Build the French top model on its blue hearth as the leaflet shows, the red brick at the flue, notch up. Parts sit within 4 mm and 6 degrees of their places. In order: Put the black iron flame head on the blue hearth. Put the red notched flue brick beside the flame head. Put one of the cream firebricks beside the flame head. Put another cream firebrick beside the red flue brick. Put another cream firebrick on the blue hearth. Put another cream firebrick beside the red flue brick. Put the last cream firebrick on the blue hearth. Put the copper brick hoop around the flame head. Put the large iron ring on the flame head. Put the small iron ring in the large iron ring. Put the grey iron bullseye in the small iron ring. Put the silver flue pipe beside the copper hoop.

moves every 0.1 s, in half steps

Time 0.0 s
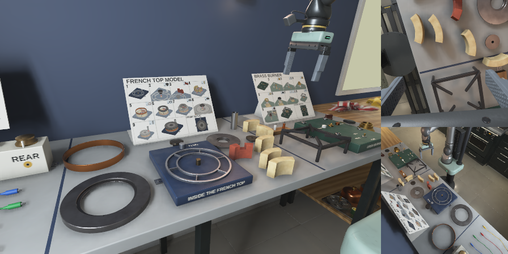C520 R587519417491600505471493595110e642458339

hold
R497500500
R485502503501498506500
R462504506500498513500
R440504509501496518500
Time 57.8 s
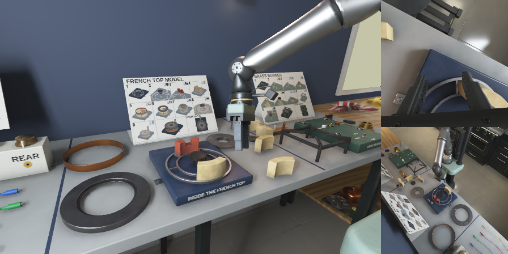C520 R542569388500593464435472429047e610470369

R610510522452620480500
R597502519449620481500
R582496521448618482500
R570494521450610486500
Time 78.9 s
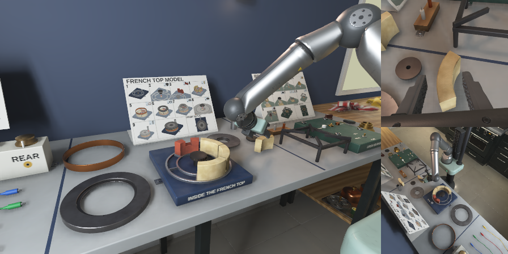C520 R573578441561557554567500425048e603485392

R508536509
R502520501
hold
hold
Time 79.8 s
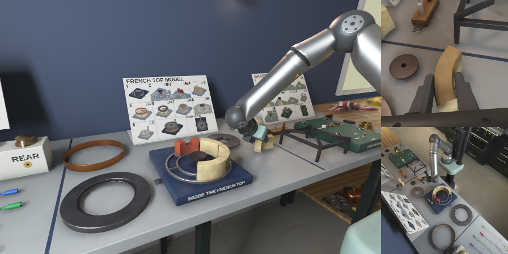C520 R575583442561557555567500425027e602488394

hold
R498472499
R495444496498498499500
R474428485500492500500
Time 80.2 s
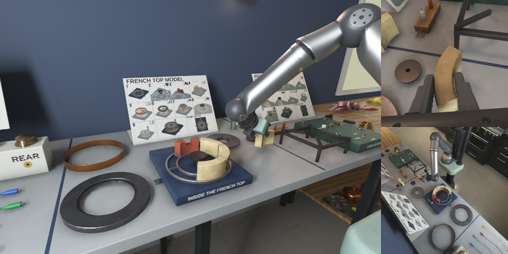C520 R574575442561557555568499426027e604484391

R446428476500484500500
R426440465500478500500
R416458458500474500500e483494477
R410468456501472498500
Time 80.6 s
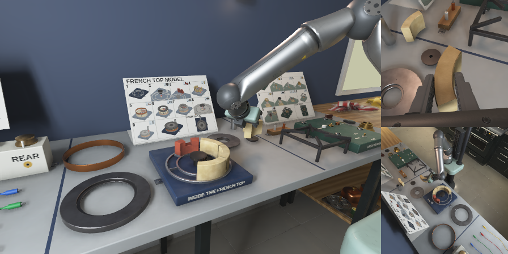C520 R559564434551558564578500437027e603480384

R407470456501472498500
R406470455500472500500
R409472455500470500500
R409470455500470500500
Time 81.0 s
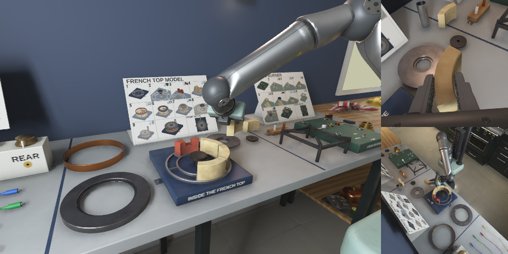C520 R538558424536557573590499456027e596481379

R407470453500472500500
R409470455502472501500
R409470455502472501500e471514485
R407468453500472500500e469516488
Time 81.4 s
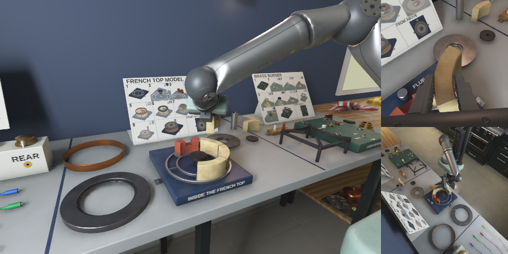C520 R515550413518557580598499479027e590483375

R407470453500472500500e468516483
R408470452500470500500
R410474453500470500500
R412494454502472501500
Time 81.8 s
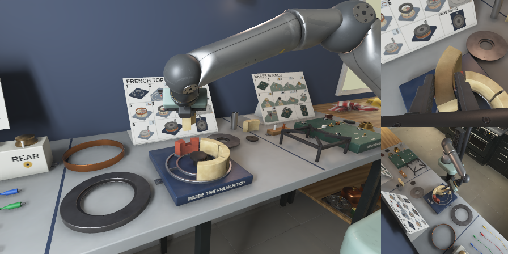C520 R497545403502558581600499498027e582487371

R419520457502476501500
R445558473500484500500
R474586488500490500500
R491594495
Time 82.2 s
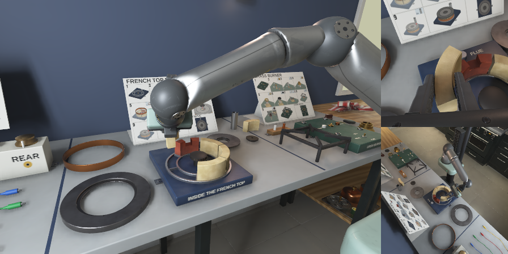C520 R484559397491558581599499512027e574495369

R498584499
R500564500
R502542501
R501520498
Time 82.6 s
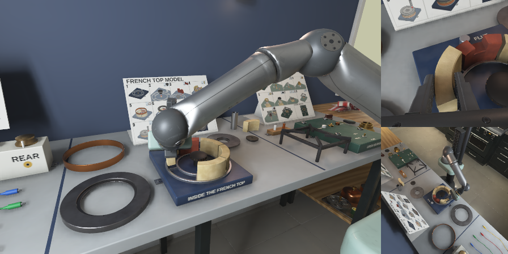C520 R484572397491558581599499512027e570501370

hold
hold
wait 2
R502500501
R502500504
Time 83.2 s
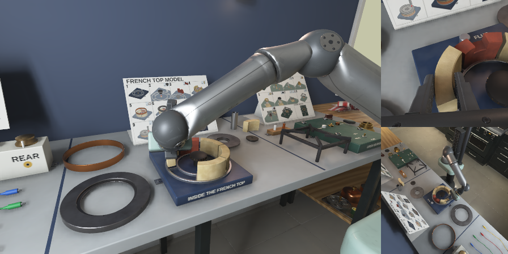C520 R484572397491558581599499512027e570501370

R504502505
R504504505
R502506504
R500506503
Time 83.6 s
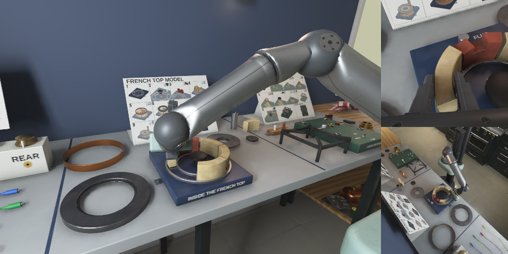C520 R485573398491558581599499512027e570501371

R502506501
R500508500
R500508500
R501508498
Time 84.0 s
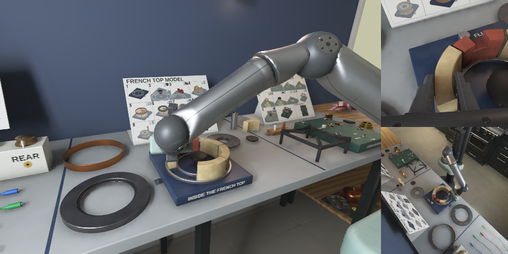C520 R485575398491558581599499512027e570502371

R503508500
hold
hold
R500504500500500500512
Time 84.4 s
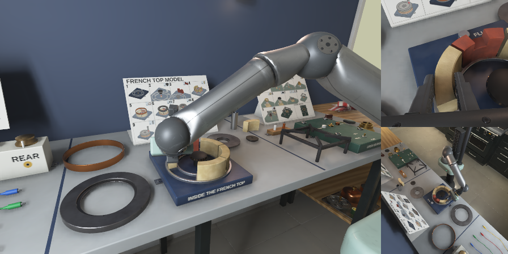C520 R485576398490557581599499512027e569502371

hold
hold
hold
R500484500
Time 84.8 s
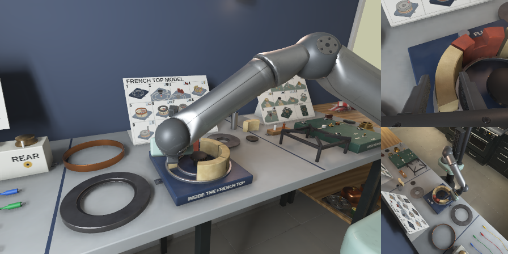C520 R485576398490557581599499512039e569502371

R500458500
R515442514500506500500
R535442540497514500500e532472520
R553458562496520499500
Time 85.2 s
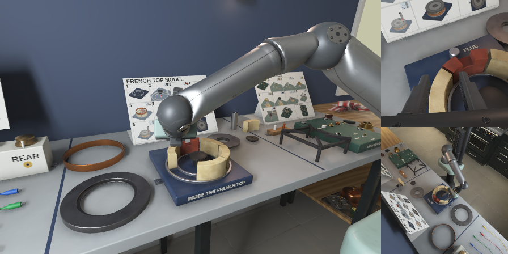C520 R489565402494558581600500507039e574497373

R565482573496524499500
R568498575497526500503
R570504580497526500500
R570502580497526500500
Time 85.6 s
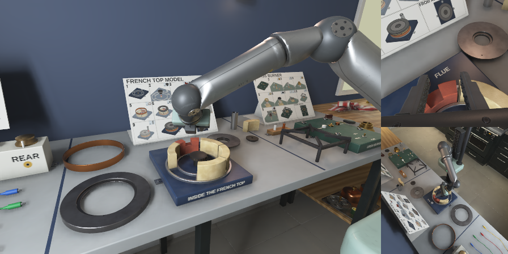C520 R504563419510560579599500488042e581493380

R568504578494526501500
R568504578494526501500
R568502578497526500500
R570502577497526500500
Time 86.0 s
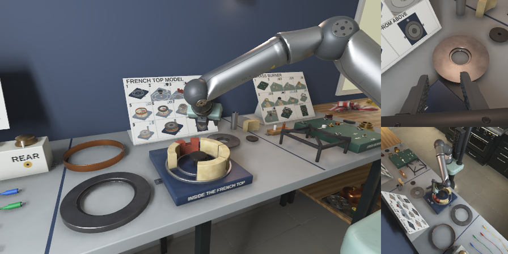C520 R519564437525563574595500469042e588492386

R568504576496526502500
R568504576496526502503e529508538
R567504577496526502500
R570504577496526502500
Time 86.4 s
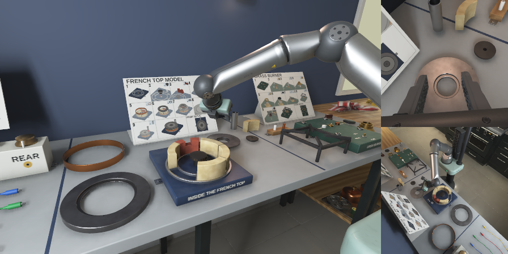C520 R536565456539566564585500448045e594494394

R568502576499524502500
R568502576499524502500
R568504576496526502500
R565504576498526503500
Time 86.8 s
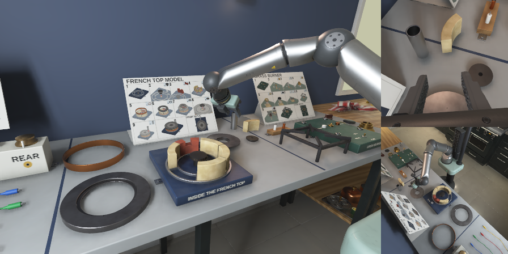C520 R552566473550568554574500432045e598497401

R565504576498526503500
R563504572498524503500
R560504567498522503500
R550502554499518502500
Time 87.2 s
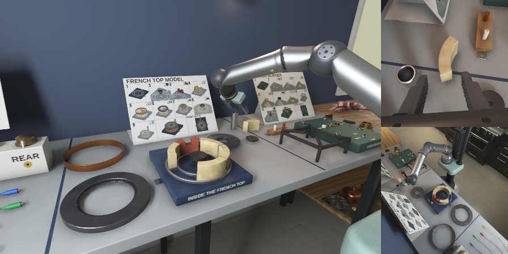C520 R564566487556570544561500421045e601504409

R533502539500512500500
R518500522500506500500
hold
hold
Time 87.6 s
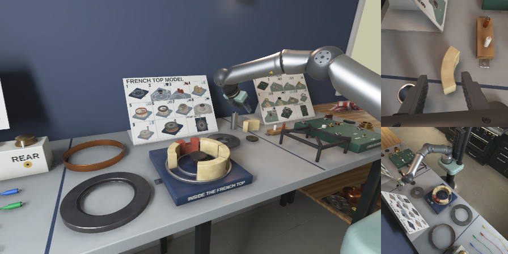C520 R569567493559571540557499417045e602508411

hold
hold
R514522508
R527544514502500501500
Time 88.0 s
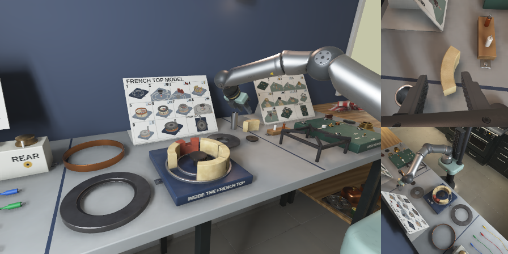C520 R571570494559571540557500418045e602508412

R534560519
R531562516
R520554510
R508536503
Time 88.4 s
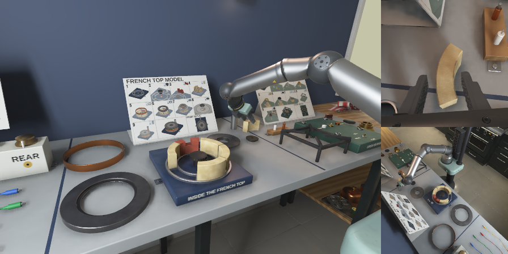C520 R576582496558571540557500418045e605511415

R502520501
hold
hold
R498498499500500500468
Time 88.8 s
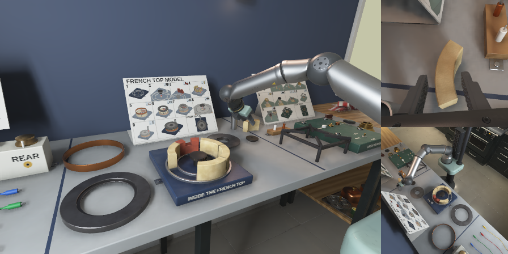C520 R576584497558571540557500418045e605512416

hold
R500500500
hold
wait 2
R495478491500494500500
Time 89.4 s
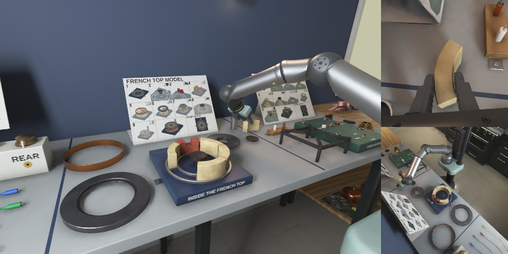C520 R576584496558571540557500418027e605512416

R486458479500488500500
R472456458500478500500
R459470443500470500500e517440468
R453474436500466500500
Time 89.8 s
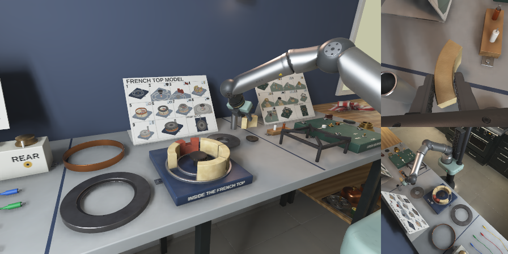C520 R571577490552571548567500426027e608500410

R453476436500464500500
R452478435500464500500
R453478433498466499500
R453476433498466499500
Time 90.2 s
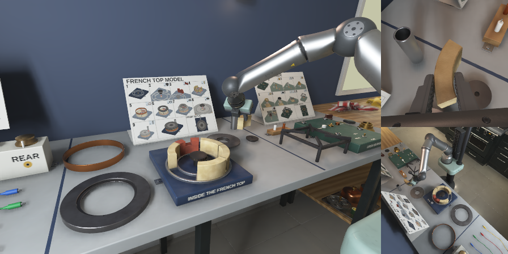C520 R560571473535571561586500450027e611489401

R451476432500464500500
R451476432500464500500
R453478433500464500500
R453478433500466500500
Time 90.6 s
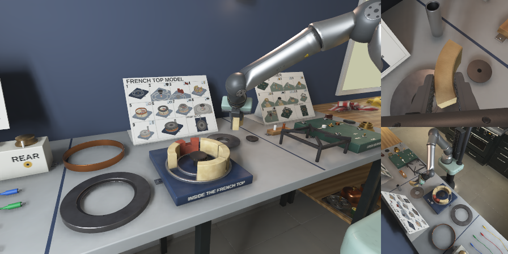C520 R549566458517571569597500476027e614480392

R451476432500466500500e513474470
R451476432500464500500
R453478433500464500500
R451478432500464500500
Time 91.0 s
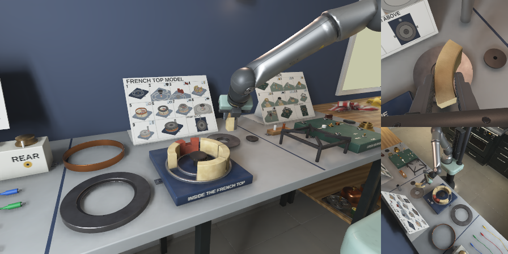C520 R540562445500571571600500500027e616475385

R453478430500466500500
R453476430500466500500
R451476429500464500500
R454478429500464500500
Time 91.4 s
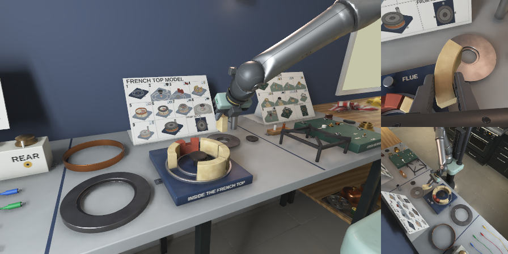C520 R527556427479571567595500530027e618470378

R452478428500464500500
R452476428500464500500e507492485
R454476429500466500500
R454476429502466501500
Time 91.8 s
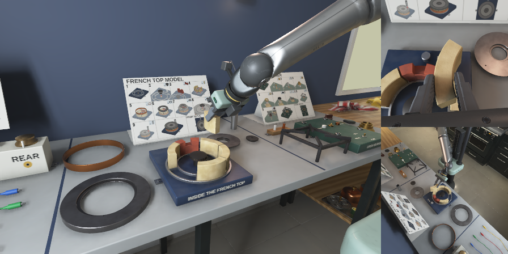C520 R517551411461571559584500555027e620468374

R452478428502464501500
R454478426500464500500
R454476426500464500500
R454476426500464500500
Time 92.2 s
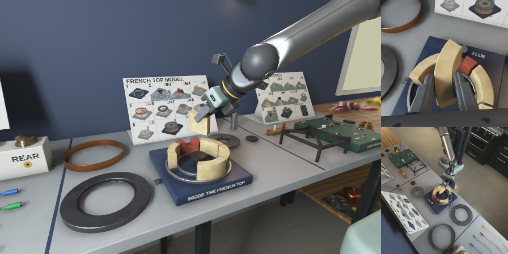C520 R506546395447571546565499576027e620467372

R455482427499466502500
R457500428499466502500e483514522
R460526434500468500500
R475560458500478500500
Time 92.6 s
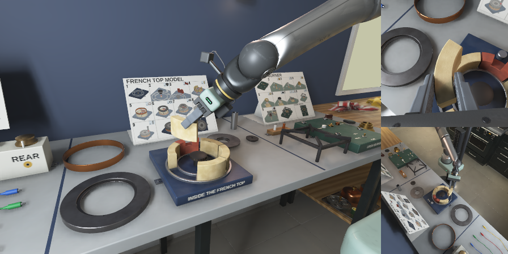C520 R497547379437571531543500590027e616470376

R489588479502490501500
R496594492e457528523
R500584497
R503564502500500500500
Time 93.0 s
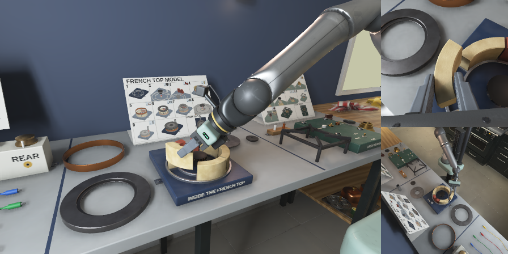C520 R495564376435571528539499592027e606477381

R503542500
R503520500
R500504500
hold
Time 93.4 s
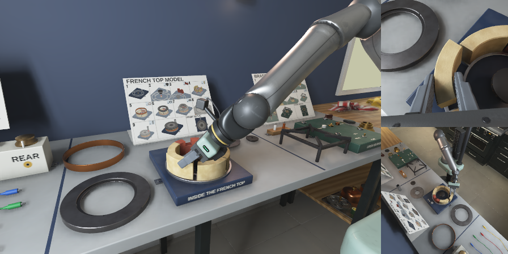C520 R495572376435571528539499592027e604479383

hold
R502498501
R504498505
R505500509
R507500508
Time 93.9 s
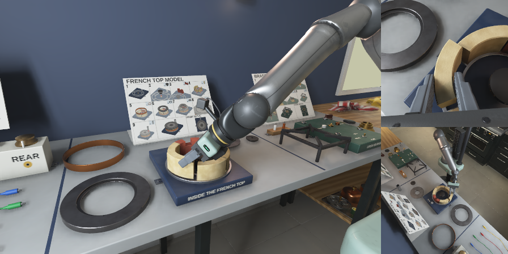C520 R496573377435571528539499592027e604479383

R505502506
R505502506
R504506505
R503508502
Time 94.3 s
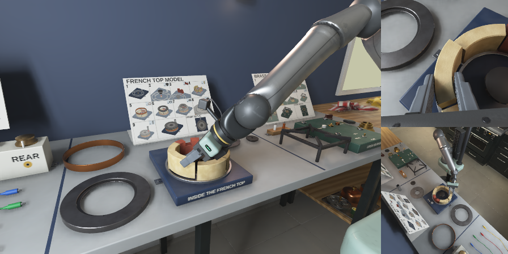C520 R497573378435571528539499592027e605479384

R502508501
R500508500
R500508500
R502508501
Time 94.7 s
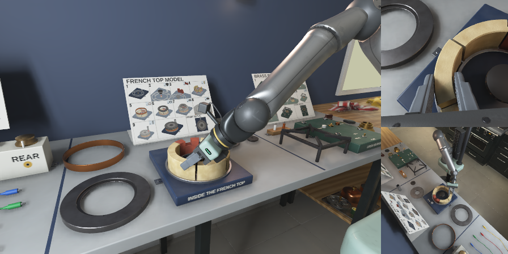C520 R497575378435571528539499592027e604480385

R502506501
hold
hold
R500500500500500500500
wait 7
R500500500500500500512
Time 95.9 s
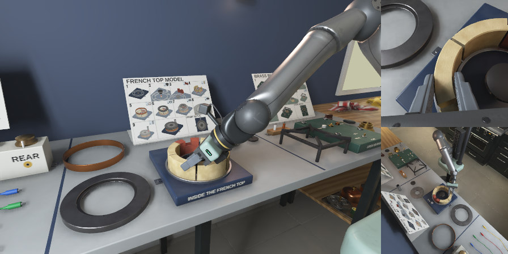C520 R497576379435570528539500592027e604480386

hold
hold
hold
R500496500
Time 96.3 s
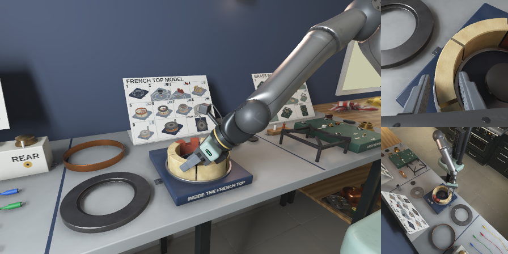C520 R497576379435570528539500592039e604480386

R500482500
R500466500
R500458500
R500456500
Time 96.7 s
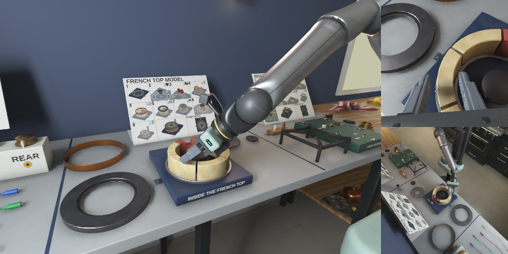C520 R497569379435570528539500592039e607477382

R500464500
R498476499
R498490499
R500496500
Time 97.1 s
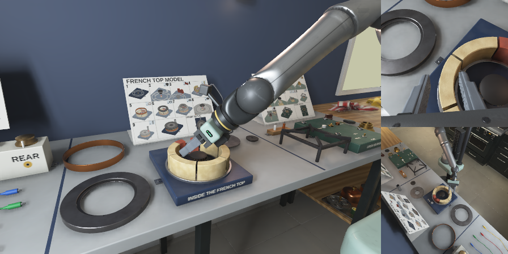C520 R497564378435570528539500592039e609474379

hold
hold
B500501500
B500507500
B500518500
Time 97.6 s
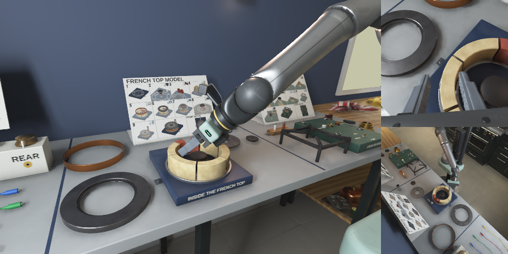C520 R495564378435570528539500592039e609474379

B500531501
B500542501
B500551501
B500557501
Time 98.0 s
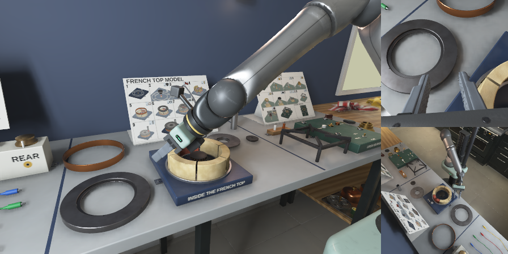C520 R477564369435570528539500592039e593474372

B500561502
B500563502
B500562501
B501559501
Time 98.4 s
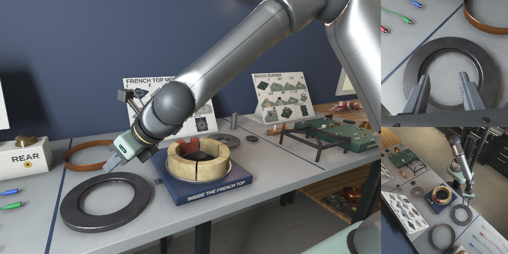C520 R451564357435570528538500592039e567474360

B501553501
B500545501
B500535501
B500525501
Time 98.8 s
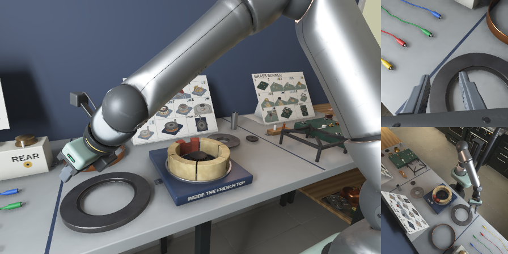C520 R434564348435570527538500592039e548474351

B500513500
hold
hold
hold
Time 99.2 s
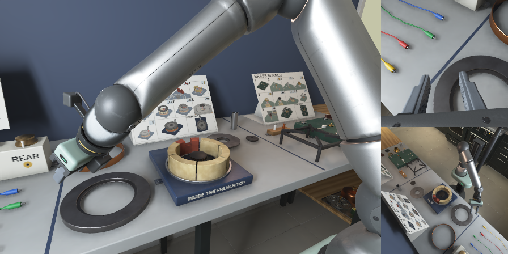C520 R433564348434570527538500592039e545474350

hold
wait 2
R494498501
R483494505499496504500
R466488511501490508500e492506507
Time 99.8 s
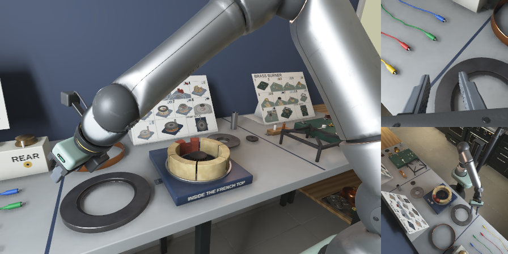C520 R431563348433570526537500593039e545475351

R451482517501484511500e488510506
R437476519500480516500e484514510
R428472527502476517500e479518514
R424470532506470518500e475520516
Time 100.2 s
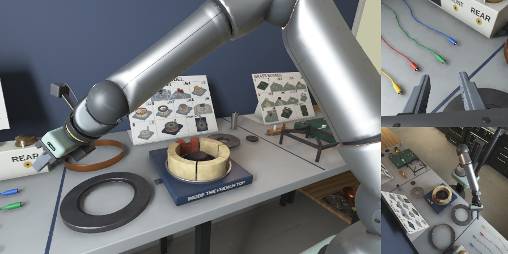C520 R417559353423562516523502597039e541478352

R426472536511464519500e471526518
R431476542515460517500
R438484546518456512500
R450496547523454506500e461536517
